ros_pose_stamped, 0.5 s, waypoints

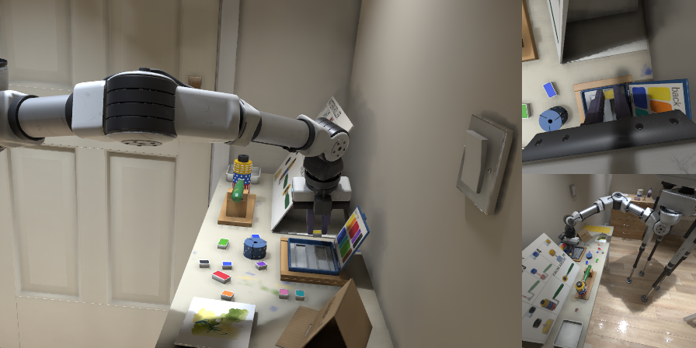R 811 -285 58, 29 22 -93, 77 -63 9, 18. Base. Camera 95 -898 464, 63 71 -31, 76 -64 9
pose: {position: {x: 0.8111, y: -0.2848, z: 0.0579}, orientation: {x: -0.886, y: -0.426, z: -0.180, w: 0.037}}
gripper: {position: 0.0179}
base: {forward: 0.0000, left: 0.0000, turn_left: 0.000}

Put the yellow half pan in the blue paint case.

pose: {position: {x: 0.8175, y: -0.3011, z: 0.0511}, orientation: {x: -0.893, y: -0.412, z: -0.182, w: 0.025}}
gripper: {position: 0.0000}
base: {forward: -0.0005, left: -0.0004, turn_left: 0.000}
